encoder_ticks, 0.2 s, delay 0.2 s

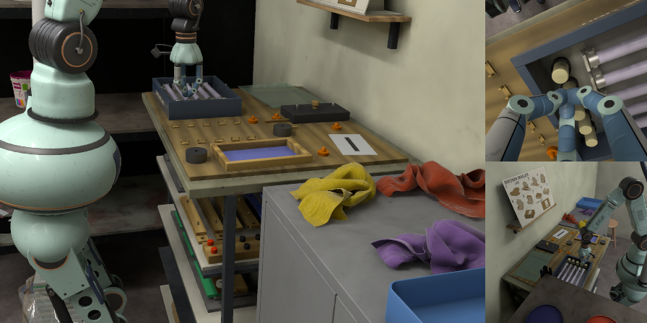R joints -31 16 126 -5 34 -3, 325 195 84, 0 0 -100, 79 61 0, 0, tips 0 -4 145, 5 4 145, -4 4 146. Torso joints 315. Base. Camera -3 -1356 495, 29 88 -37, 95 -30 3
1698,2231,3485,1995,2430,2012,0,0,-4,145,5,4,145,-4,4,146,315,0,0,2048

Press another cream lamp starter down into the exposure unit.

1712,2270,3461,1997,2415,1996,67,0,35,107,-38,-22,87,39,-22,85,315,0,0,2048
